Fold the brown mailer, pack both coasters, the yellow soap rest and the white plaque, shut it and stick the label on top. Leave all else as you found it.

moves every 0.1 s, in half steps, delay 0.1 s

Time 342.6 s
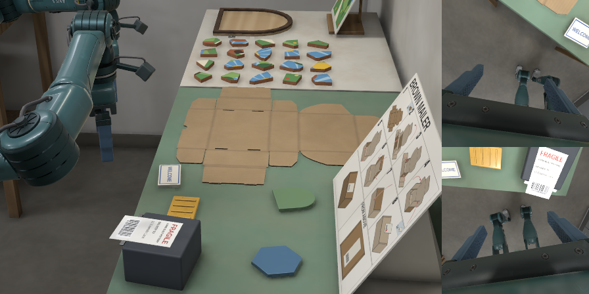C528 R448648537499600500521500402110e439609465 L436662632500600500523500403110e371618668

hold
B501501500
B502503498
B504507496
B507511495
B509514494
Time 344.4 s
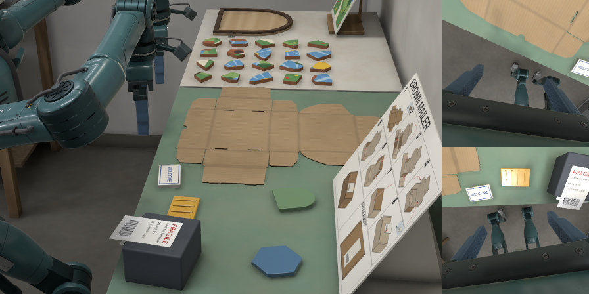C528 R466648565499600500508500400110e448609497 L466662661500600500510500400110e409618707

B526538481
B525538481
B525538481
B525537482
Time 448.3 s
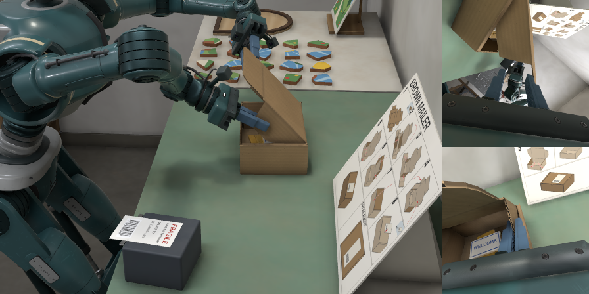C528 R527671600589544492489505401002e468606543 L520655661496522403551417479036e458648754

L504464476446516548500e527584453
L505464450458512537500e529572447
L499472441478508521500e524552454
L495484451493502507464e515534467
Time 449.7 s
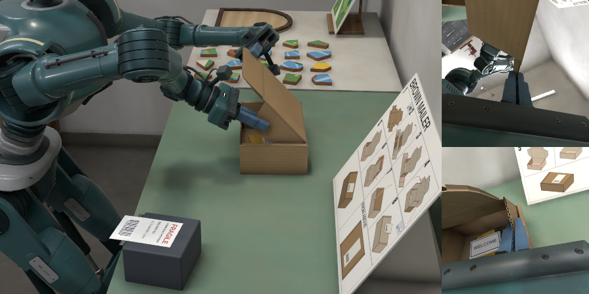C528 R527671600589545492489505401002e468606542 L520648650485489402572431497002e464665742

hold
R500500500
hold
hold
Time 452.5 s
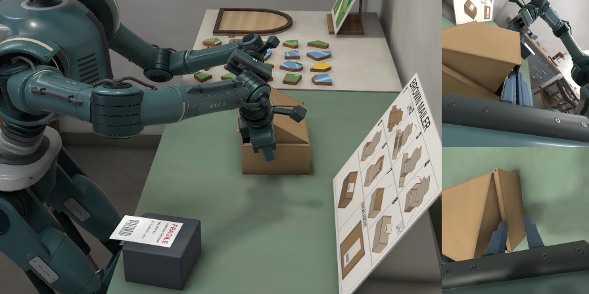C528 R527683593521586546506546411031e458623522 L516670650489515402411455504002e457685731

L503492499499500509500
L490490500500500546500
R500506500 L486488510502500564500
L490484522504500566540
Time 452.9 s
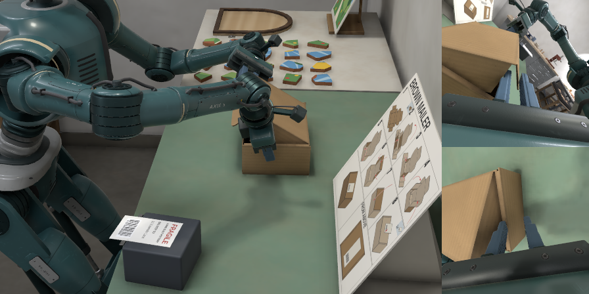C528 R527683593521586546506546412031e458623522 L516668650486512402420440504016e457684731

L498478538509502540540
L506472548516508509540
L511456534531518483540
L510442510549526471535
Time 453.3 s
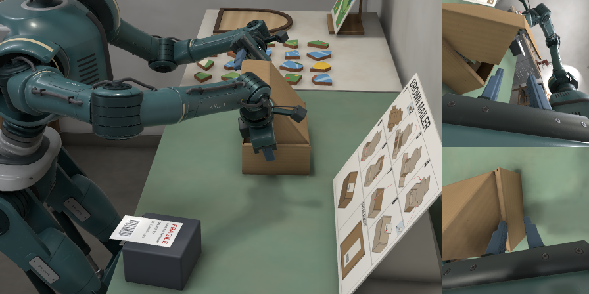C528 R527683593521586546506546412031e458623522 L516661659478523405432426498052e463675736

L509436494558530465500
L509440487559532463500
L512456472559532463500e574388449
L512476455558530465500e561374450
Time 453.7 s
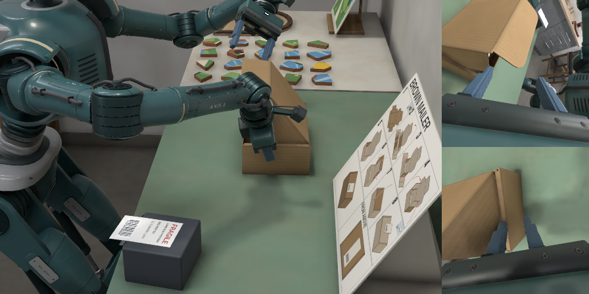C528 R527683593521586546506546412031e458623522 L518649657471562427416447489078e477659730

L511496437558530465500e548374441
Re502502501 L514508427558530465500e539374422
L514516413557532466500e530388397
Re504498505 L512518411554532467500e520404383
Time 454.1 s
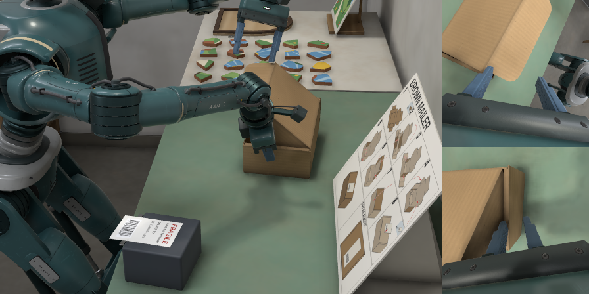C528 R527683592521586546506546411031e457623521 L521648644480593469403476492078e488631717

L512510436542526473500e503422403
L508506457528518480500e496448434
L505506479514508490500e495476468
hold
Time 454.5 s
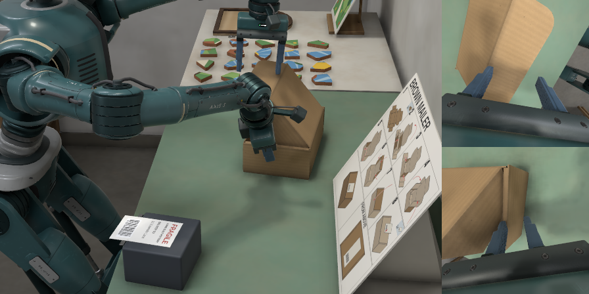C528 R527683592520586546506546411031e458622522 L523650631495600500400495504078e490613694

L501500498
hold
hold
R500508500 L506500499500506500500
R500512500 L516500499500514500500
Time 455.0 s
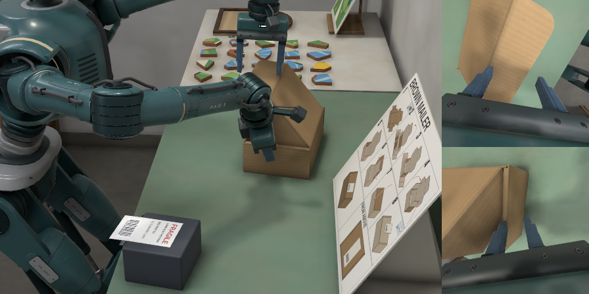C528 R527683593521586546506546411031e458623522 L523650631495600500400495504078e490613694

L531506497500524500500
R500512500 L546514497500532500500
L537528499500526500500
L518540498
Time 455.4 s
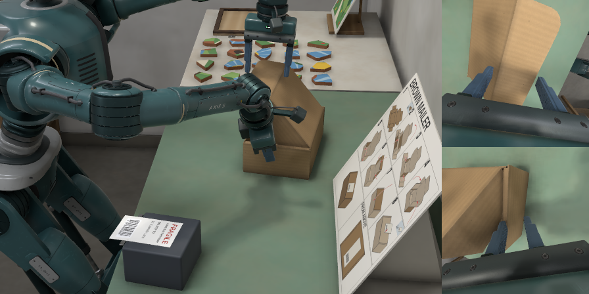C528 R527683593521586547506547412031e458623522 L529651631495600501402495521078e490614689

L506548499498502499500
L500552500
L502546501e503518514
L508538498499500497500e500508507
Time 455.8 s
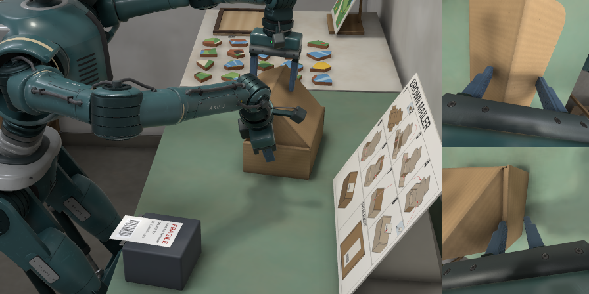C528 R527683593521586547506547412031e458623522 L531662630495600501403495526078e491620691

L514532497499500494500e501510506
L518528495498500492500
L521524495
L521522495
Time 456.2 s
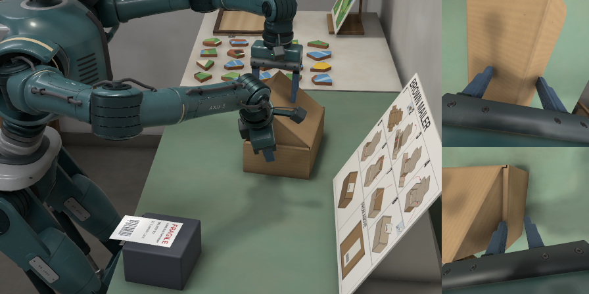C528 R527683593521586547506547412031e458623522 L533667630499600500403499526079e492621691

L519520496
L517518497
L511516498499500494500
L504516501496500488500
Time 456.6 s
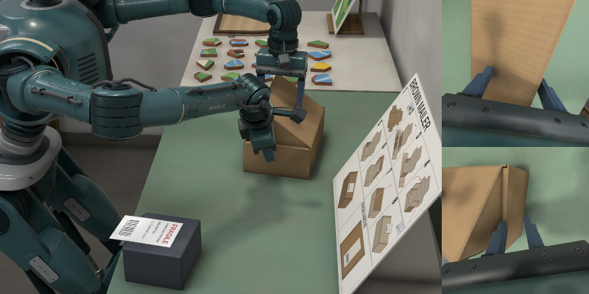C528 R527683592521586547506547412031e458623522 L536671629499600500403499526079e492623689

L499516502495500482500
L496514502495500479500
L493514503494500481500
L492512502496500485500
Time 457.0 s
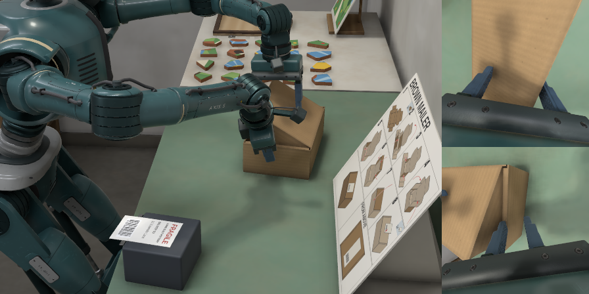C528 R527683592521586547506547412031e458623522 L535674629510599498404511526079e492624695

L491512503497500491500
L491510503
R500512500 L488510504
L485510504501500506518
